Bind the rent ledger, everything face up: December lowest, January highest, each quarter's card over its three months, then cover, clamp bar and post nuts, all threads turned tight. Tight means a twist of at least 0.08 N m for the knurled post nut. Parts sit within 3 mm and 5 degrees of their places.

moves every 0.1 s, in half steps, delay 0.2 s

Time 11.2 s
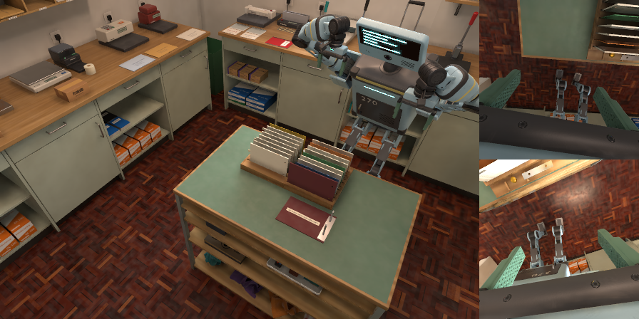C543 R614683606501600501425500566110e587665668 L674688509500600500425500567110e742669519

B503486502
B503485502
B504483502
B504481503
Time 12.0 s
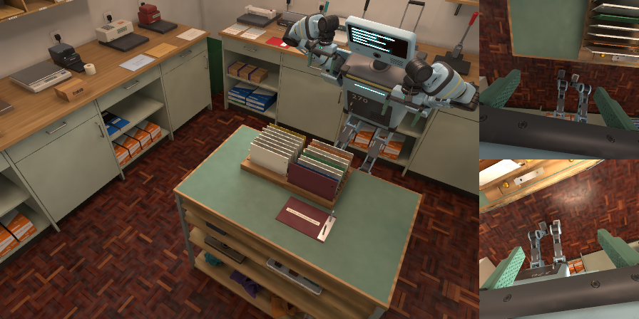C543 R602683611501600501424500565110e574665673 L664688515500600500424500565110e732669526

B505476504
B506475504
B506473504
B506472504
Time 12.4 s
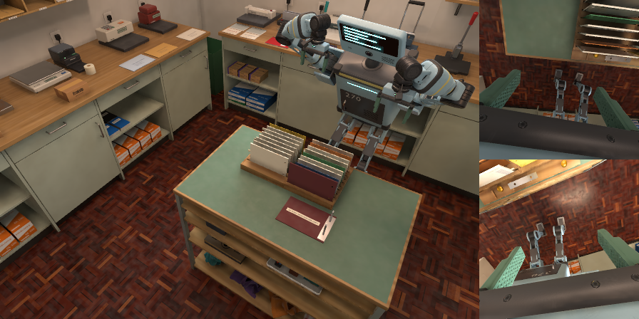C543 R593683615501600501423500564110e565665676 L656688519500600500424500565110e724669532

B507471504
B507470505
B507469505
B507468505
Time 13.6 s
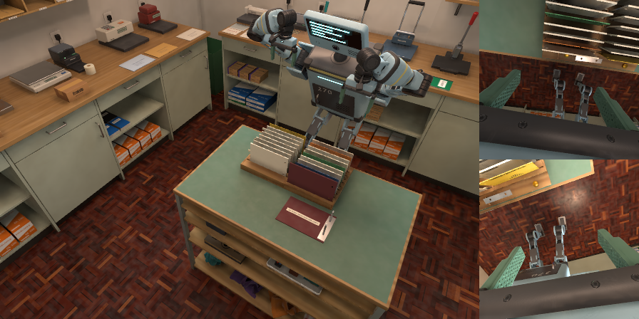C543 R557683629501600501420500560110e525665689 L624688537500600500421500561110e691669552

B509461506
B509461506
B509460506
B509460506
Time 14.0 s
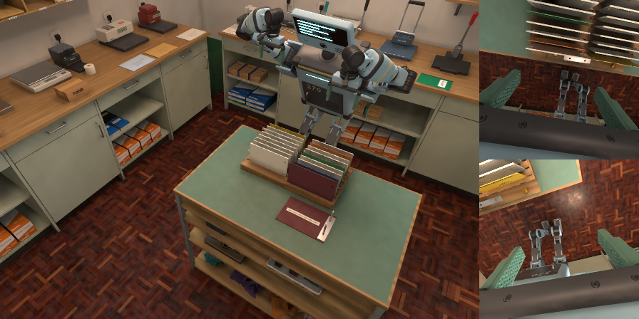C543 R542683634501600501419500559110e510665694 L611688543500600500420500560110e678669559

B509460506
B509460506
B509459506
B510459507
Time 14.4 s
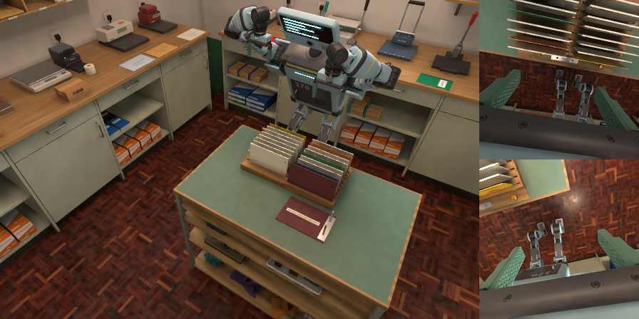C543 R526683639501600501418500558110e493665699 L597688550500600500419500558110e664669567

B510459507
B509459506
B509459506
B509460506
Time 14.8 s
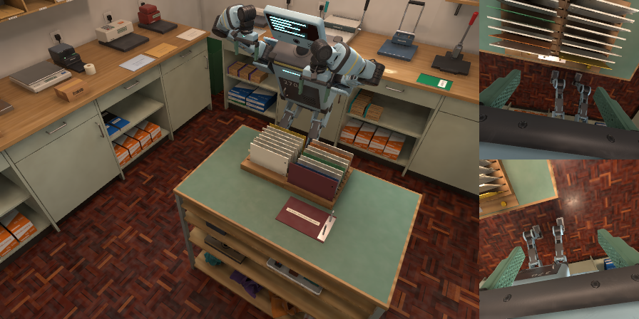C543 R510683644501600501417500556110e475665703 L583688556500600500417500556110e649669575

B509460507
B510459507
B510459506
B509460506
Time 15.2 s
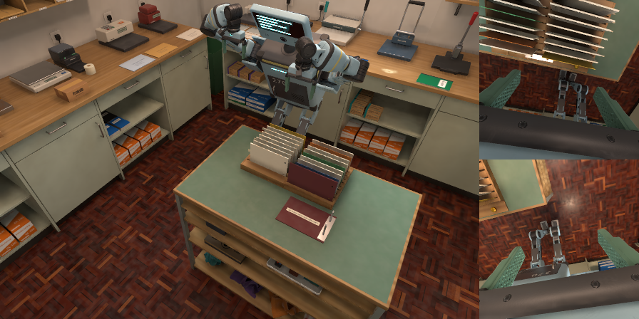C543 R494683649501600501416500554110e458665707 L568688562500600500416500555110e634669582

B509460506
B509461506
B509461506
B509462506
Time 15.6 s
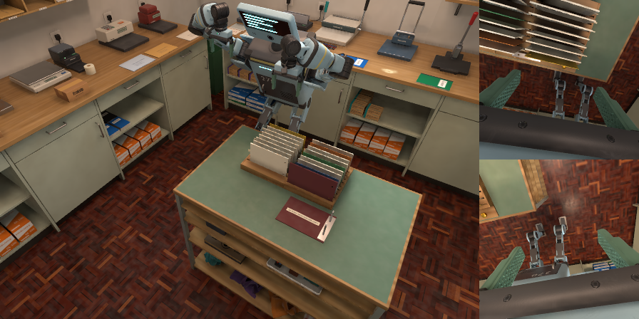C543 R478683653501600501415500553110e441665711 L554688568500600500415500553110e619669589

B508462506
B508463506
B508463506
B509464505
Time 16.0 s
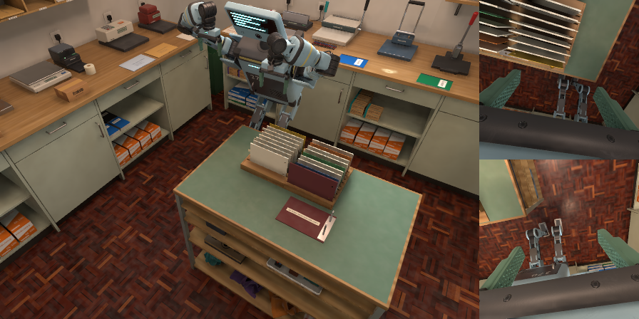C543 R462683657501600501414500551110e425665714 L540688573500600500414500552110e605669596

B508465505
B508465506
B508466506
B507467505
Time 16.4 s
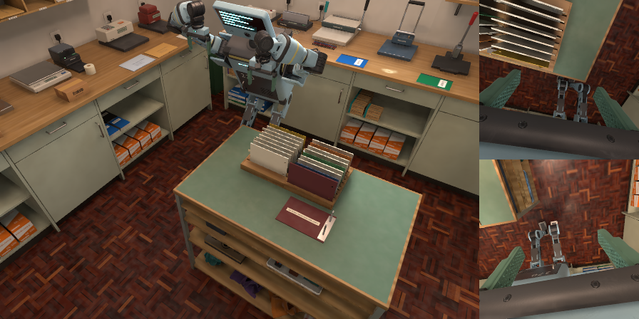C543 R448683661501600501413500550110e409665717 L526688578500600500414500550110e591669602

B507468504
B507469505
B507470505
B507471505
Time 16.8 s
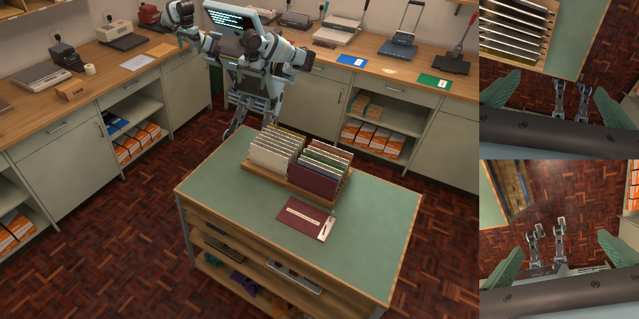C543 R435683664501600501412500548110e395665719 L515688582500600500413500549110e579669607

B506473504
B506474504
L502500499 B506474504
B506475504
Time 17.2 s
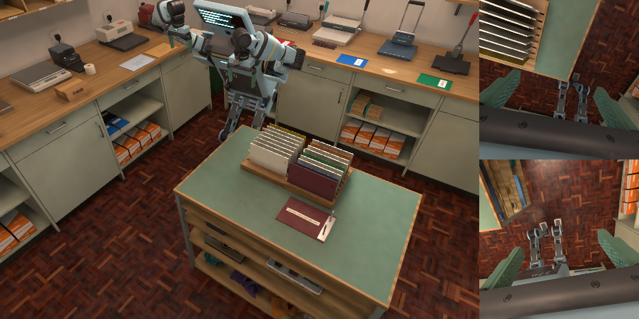C543 R423683666501600501412500547110e382665720 L504688585500600500412500548110e568669611

B505477503
B505478503
B504479503
B504481503
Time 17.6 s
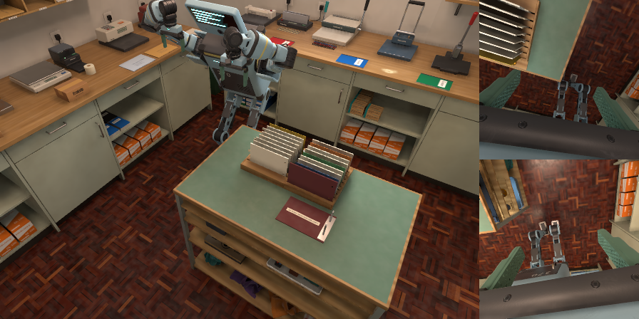C543 R413683668501600501411500546110e372665722 L495688588500600500412500547110e558669615

B504482503
B504483503
B504485503
B503486502
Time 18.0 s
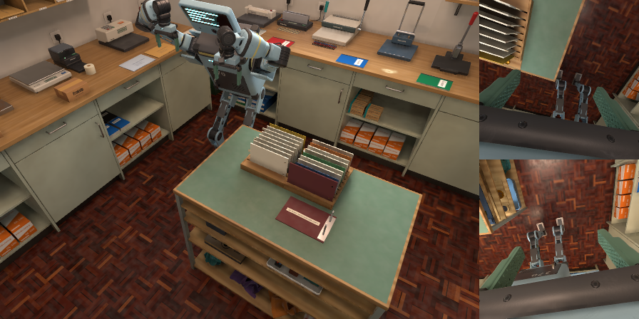C543 R405683669501600501411500545110e363665723 L488688591500600500411500546110e551669618

B503488502
B502489502
B502490501
B502492501
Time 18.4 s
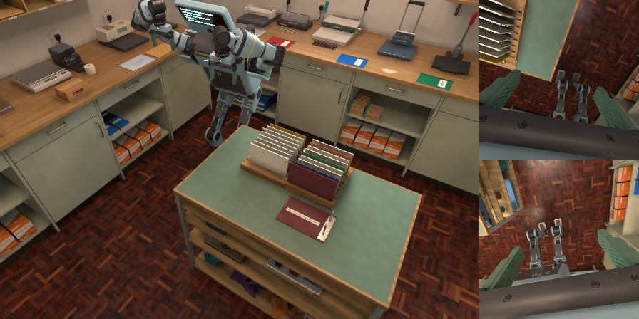C543 R399683670501600501410500544110e357665723 L482688592500600500411500545110e546669619

B502494501
B501495501
B501496501
hold
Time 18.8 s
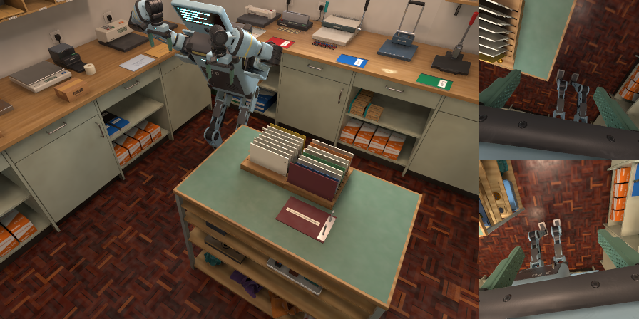C543 R396683671501600501410500544110e353665724 L479688593500600500411500545110e542669620

hold
hold
hold
hold
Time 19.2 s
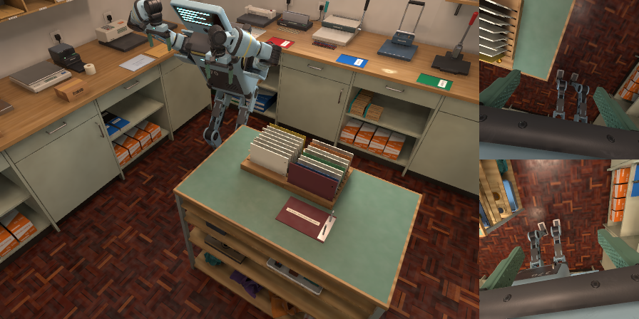C543 R395683671501600501410500544110e352665724 L478688593500600500411500545110e542669621

hold
B502499501
B506497503
B513494506
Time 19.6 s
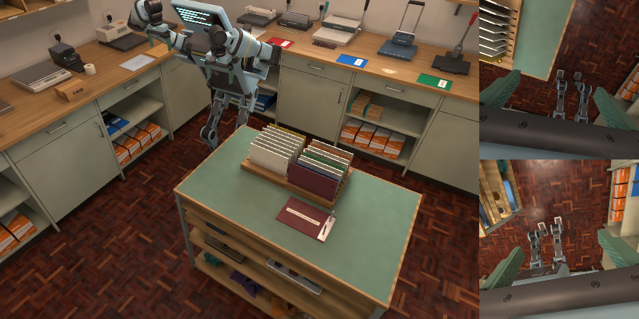C543 R395683671501600501410500544110e352665724 L479688593500600500411500545110e542669621

B520491509
B526488512
B532486515
B538483517
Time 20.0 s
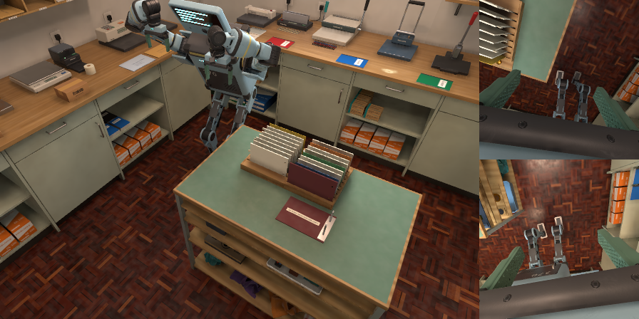C543 R392683666500600501409500542110e348665718 L477688590500600500410500543110e539669618

B543481520
B548479522
B552478524
B556476526
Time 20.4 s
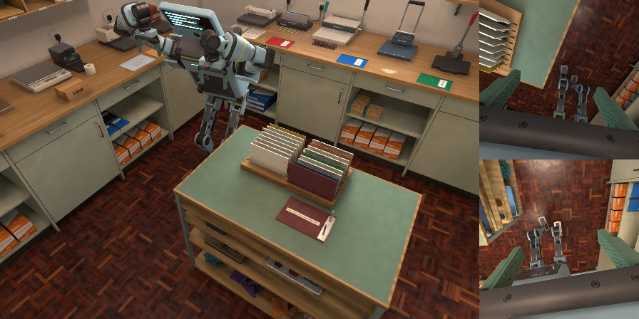C543 R382683650500600501407500538110e336665700 L471688578500600500408500538110e532669610

B559474527
B562473528
B564473530
B565472531
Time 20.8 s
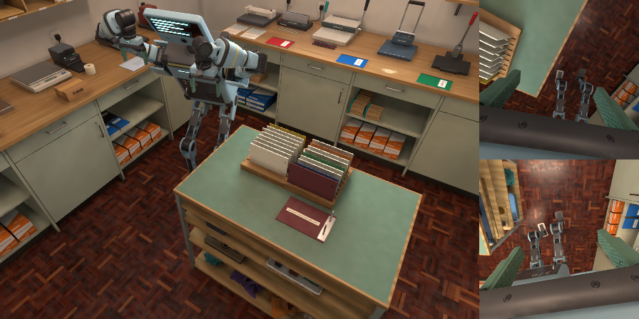C543 R369683625500600501405500530110e319665671 L464688560500600500405500531110e522669597

B566472530
B566472530
B565472530
B563473529
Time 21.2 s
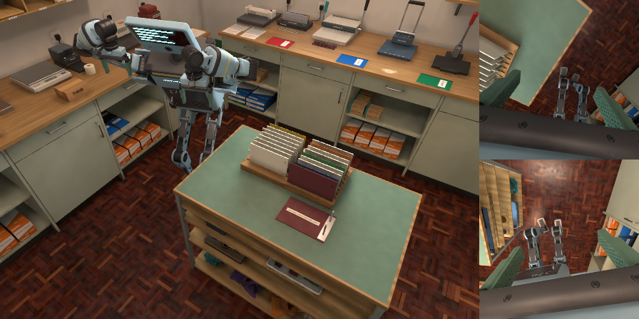C543 R356683594500600501402500522110e303665636 L456688538500600500402500522110e511669580

B561474528
B559475527
B556476526
B552477524
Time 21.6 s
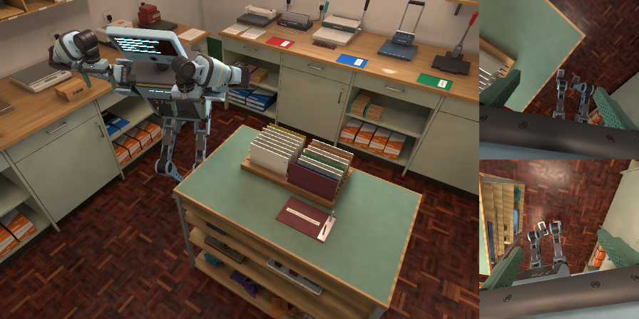C543 R347683563500600501401500513110e290665600 L451688516500600500401500513110e502669563

B547479522
B542481520
B537484518
B532486515
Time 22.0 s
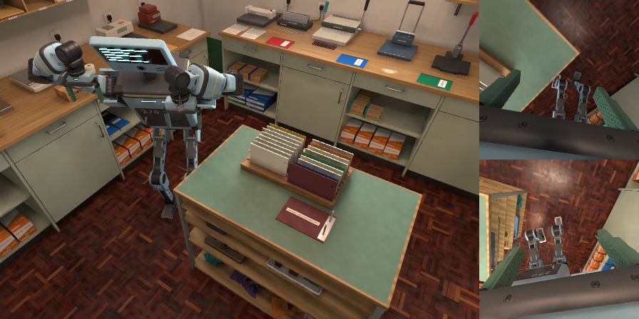C543 R341683539500600501400500506110e281665569 L449688500500600500400500507110e496669549

B526488512
B519491509
B513494506
B507497503
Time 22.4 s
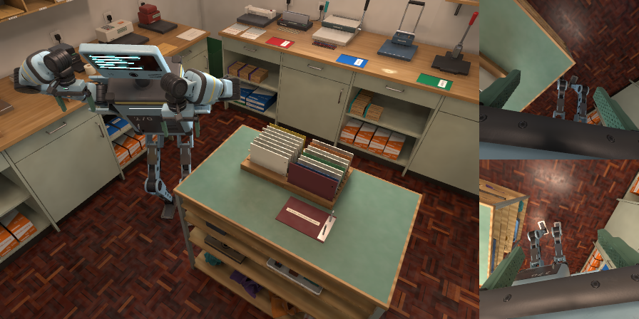C543 R338683520500600501400500501110e277665550 L448688486500600500400500501110e492669539

hold
hold
hold
hold
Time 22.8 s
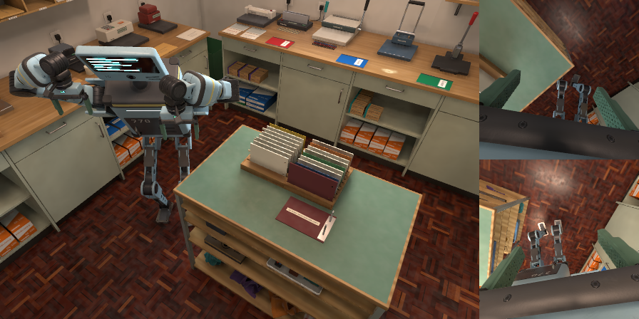C543 R338683516500600501400500499110e276665545 L448688484500600500400500500110e492669537

hold
B501500501
B508497504
B520491509
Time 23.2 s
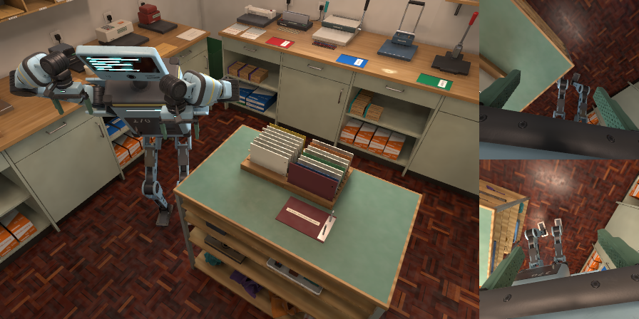C543 R338683516500600501400500499110e276665545 L448688484500600500400500500110e492669537

B533486515
B544482520
B552479524
B556478526
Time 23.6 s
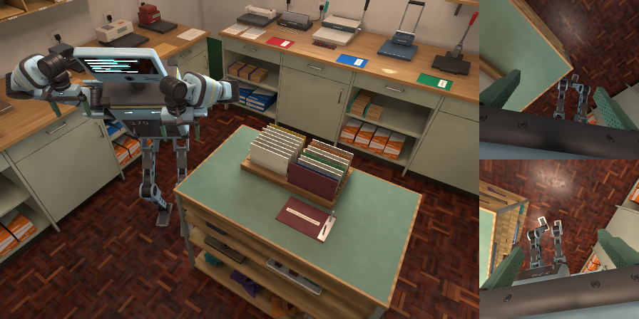C543 R338683508500600500400500497110e275665534 L448687479500600499400500497110e490669532

B555478526
B551480524
B544483521
B534486516
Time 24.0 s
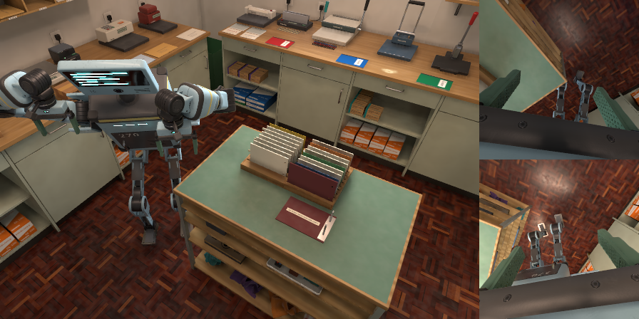C543 R336683480500600501401500489110e272665502 L449688459500600500401500490110e487669516

B522491510
hold
hold
hold
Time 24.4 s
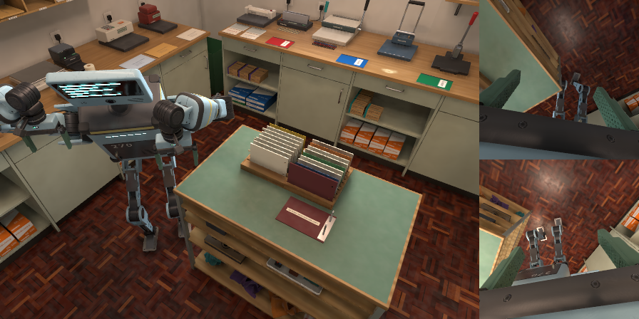C543 R337683461500600501401500484110e272665481 L450688446500600500401500485110e486669506

hold
hold
hold
hold
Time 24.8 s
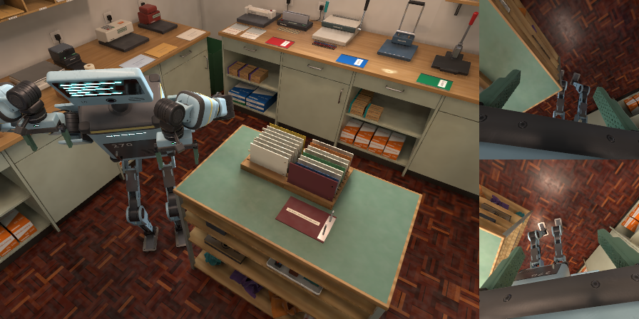C543 R338683463500600501401500484110e272665481 L451687447500600499401500485110e486669506

hold
hold
hold
hold
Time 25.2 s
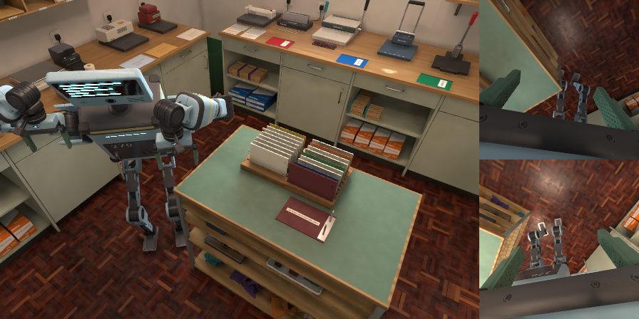C543 R337683462500600501401500484110e272665481 L451688447500600500401500485110e486669506

L498498501
L496496500498500501500
L491490499495500504500
L485486499493500505500
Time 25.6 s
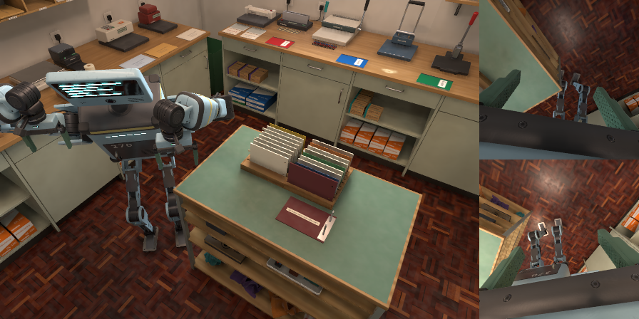C543 R337683462500600501401500484110e272665481 L451688447500600500401500485110e486669506

L479480502490500506500e502502499
L475474501488500509500e502504499
L473468502487500511500e502502499
L467462504483502513500e503502501
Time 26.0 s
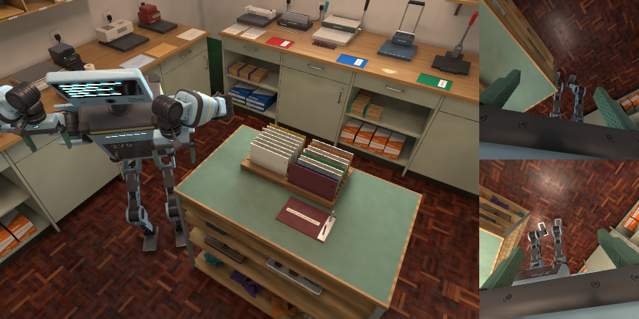C543 R337683462500600501401500484110e272665481 L447685447497600494401496485110e486668506

L464458507482502513500e503502501
L461452511480500516500e501500502
L460442513479500519500e501500504
L460436518478500521500e503500503
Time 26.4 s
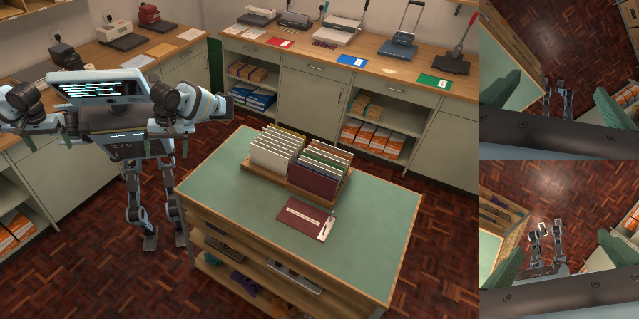C543 R337683462500600501401500484110e272665481 L440677448487598483402485487110e486669506

L460432524477500524500e505502502
L462426529477502528500e505502502
L464420535475502531500e506504504
L468416544475502531500e506502504
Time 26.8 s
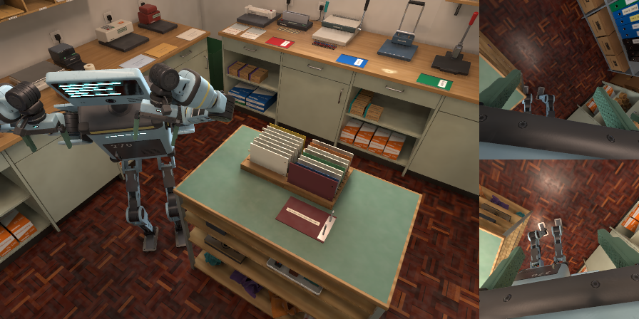C543 R337683462500600501401500484110e272665481 L432663452473590467406468491110e487669506

L471412554476502533500e506502504
L478408560476504537500e508504503
L484408566476504539500e508506503
L492408574476504539500e508506503
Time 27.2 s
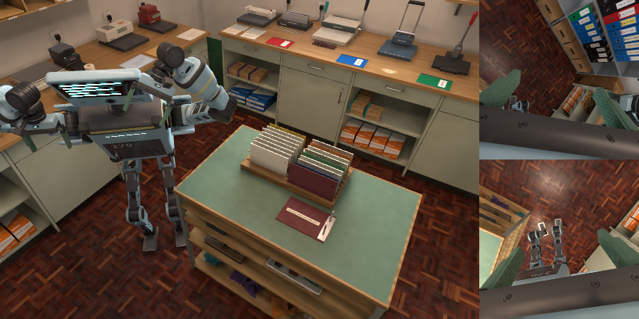C543 R337683462500600501401500484110e272665481 L424644461452574452416446500110e488669507

L498408580477506541500e508504505
L503406587475506542500e505504502
L508408589473506542500e501504497
L512408592472506545500e496500495
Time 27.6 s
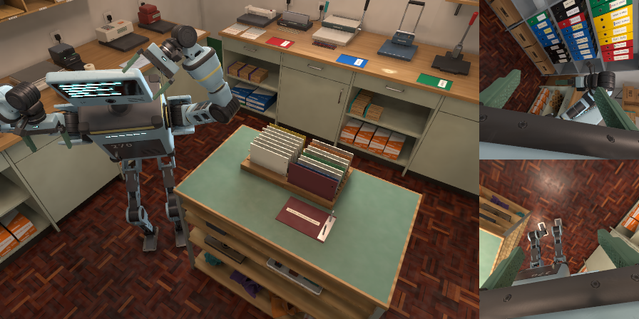C543 R337683462500600501401500484110e272665481 L422624477432547443436424515110e490670508

L514406593471506547500e493500492
L518406598468506551500e488496490
L527406603465506554500e482494487
L536410606464506557500e479494484
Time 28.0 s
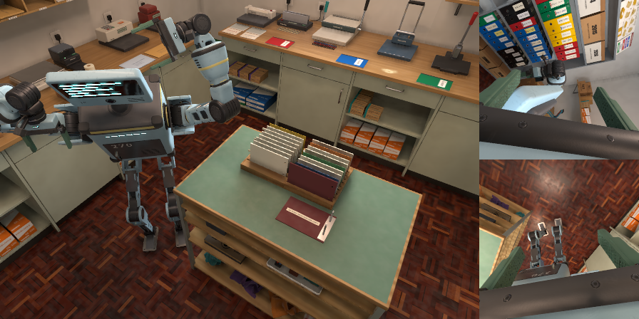C543 R337683462500600501401500484110e272665481 L425603498420509441465413534110e489670508

L548416610465510558500e475490484
L561424614465514558500e472490483
L573438613465516558500e472492483
L583454610468518557500e471494481
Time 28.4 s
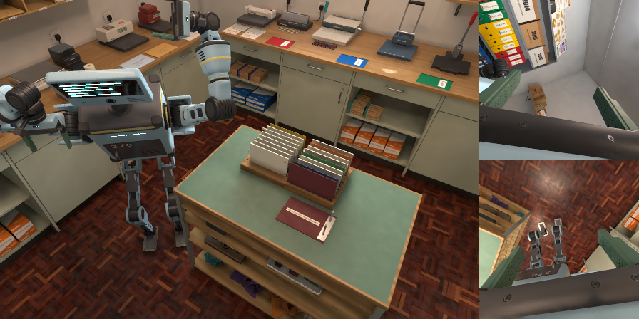C543 R337683462500600501401500484110e272665481 L433584521424460449505418557110e485668505

L589468603469520554500e475494484
L591482594471522552500e475496484
L593494582473520547500e475496486
L591504570476520543500e479496489
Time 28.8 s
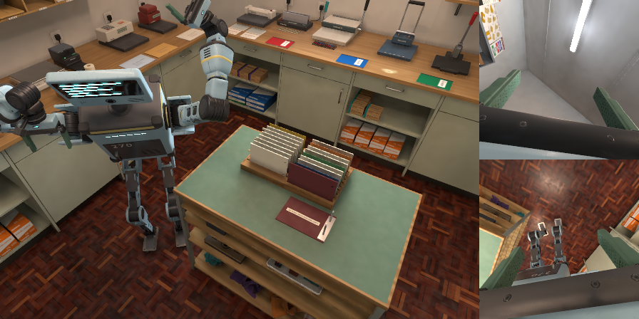C543 R337683462500600501401500484110e272665481 L451573546444421473544445571110e479666501

L586512562478518538500e479496489
L579518551481516533500e481498490
L570520542484514530500e484498491
L560520533486512525500e486498492
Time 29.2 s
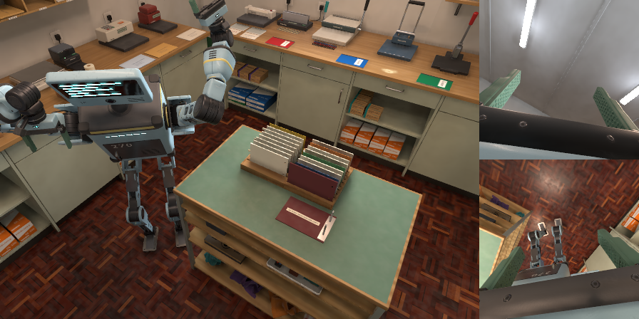C543 R337683462500600501401500484110e272665481 L471574562471404496568477569110e474666499

L547518523490510519500e489498494
L534514515492508514500
L523510509495506510500
L510504505498502505500
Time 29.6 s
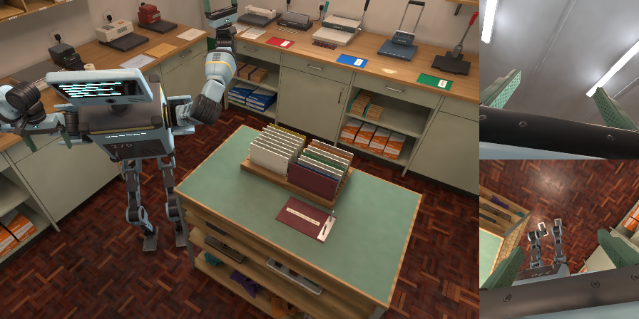C543 R337683462500600501401500484110e272665481 L485578569490401508577498564110e472665497

hold
hold
hold
L501514497491498505460
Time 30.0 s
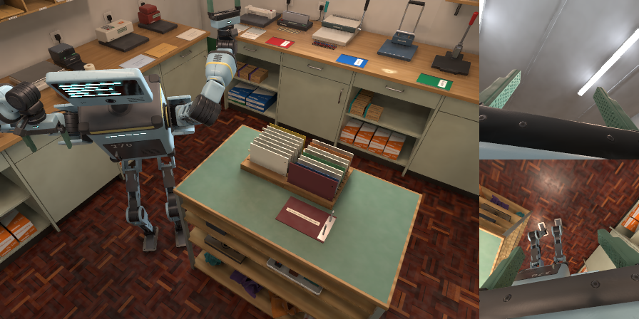C543 R337683462500600501401500484110e272665481 L488580571495401511579503562110e471665497

L505530496482498509460
L507542491475498514460
L510550492470496518460e449542451
L512556493469494518460e445546452
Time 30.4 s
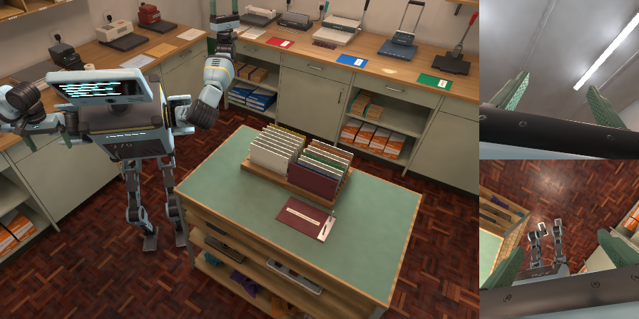C543 R337683462500600501401500484110e272665481 L489584570499402520578512562080e469668494

L512556493466496517460
L512556491466496517469
L510556492467496519500
L510558492467496519500
